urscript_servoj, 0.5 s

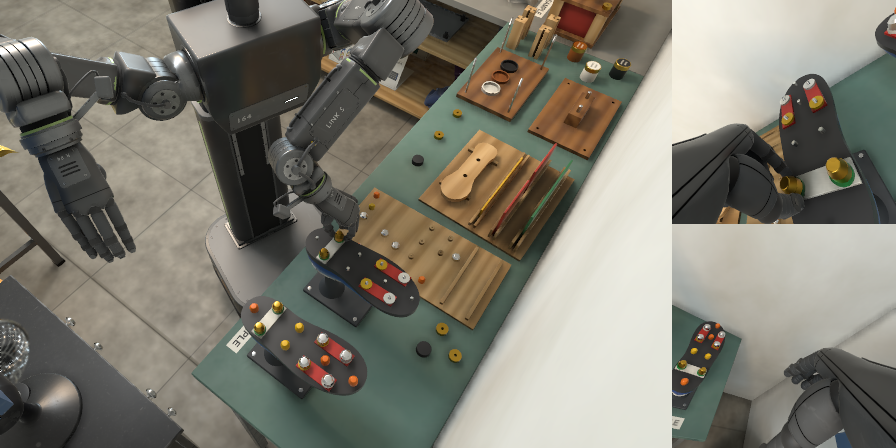R joints 6 122 25 100 -64 76 -158, 433 -369 476, 0 0 -100, 100 0 0, 81, tips 13 -10 103, 18 89 104, 3 90 105, -11 90 102, -24 88 86. L joints 127 -4 -123 102 96 -79 137, 461 -26 198, 0 0 -100, -74 -67 0, 8, tips 12 -24 105, 13 -53 106, 6 -36 62, -8 -34 55, -18 -33 50. Torso joints 661. Base. Camera 891 -315 1015, -47 30 -83, 52 85 2
servoj([0.0991, 2.1358, 0.4302, 1.7474, -1.1229, 1.3192, -2.7519]) # right
rq_move(0) # right
set_thumb([0.013, -0.010, 0.103]) # right
set_index([0.018, 0.089, 0.104]) # right
set_middle([0.003, 0.090, 0.105]) # right
set_ring([-0.011, 0.090, 0.102]) # right
set_little([-0.024, 0.088, 0.086]) # right
servoj([2.2106, -0.0740, -2.1406, 1.7742, 1.6833, -1.3838, 2.3893]) # left
rq_move(229) # left
set_thumb([0.012, -0.024, 0.105]) # left
set_index([0.013, -0.053, 0.106]) # left
set_middle([0.006, -0.036, 0.062]) # left
set_ring([-0.008, -0.034, 0.055]) # left
set_little([-0.018, -0.033, 0.050]) # left
set_torso([0.661])
set_base([0.000, 0.000, 0.0000])

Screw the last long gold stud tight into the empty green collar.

servoj([0.1008, 2.1334, 0.4288, 1.7511, -1.1244, 1.3181, -2.7496]) # right
servoj([2.2402, -0.1662, -2.1979, 1.6604, 1.8765, -1.4176, 2.4952]) # left
rq_move(255) # left
set_thumb([0.014, -0.040, 0.100]) # left
set_index([0.015, -0.040, 0.101]) # left
set_middle([0.005, -0.037, 0.057]) # left
set_ring([-0.008, -0.034, 0.052]) # left
set_little([-0.018, -0.033, 0.048]) # left
set_torso([0.662])
